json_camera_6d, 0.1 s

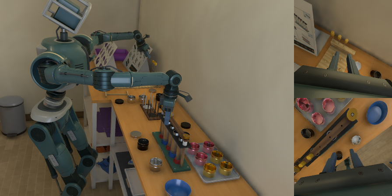R 96 102 1253, -8 91 41, -21 39 -90, 42. L 7 -336 2138, 39 65 65, 55 40 -73, 25. Base. Camera 830, 9 -91 -41
{"right": {"position": [0.096, 0.102, 1.253], "rotation": [0.974, 0.161, -0.157, -0.209, 0.390, -0.897], "gripper": 0.042}, "left": {"position": [0.007, -0.336, 2.138], "rotation": [0.736, -0.644, 0.206, 0.554, 0.399, -0.730], "gripper": 0.025}, "base": [0.000, 0.000, 0.000]}

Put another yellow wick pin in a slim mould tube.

{"right": {"position": [0.096, 0.102, 1.253], "rotation": [0.974, 0.161, -0.157, -0.209, 0.390, -0.897], "gripper": 0.042}, "left": {"position": [0.000, -0.356, 2.186], "rotation": [0.702, -0.670, 0.240, 0.610, 0.392, -0.689], "gripper": 0.025}, "base": [0.000, 0.000, 0.000]}
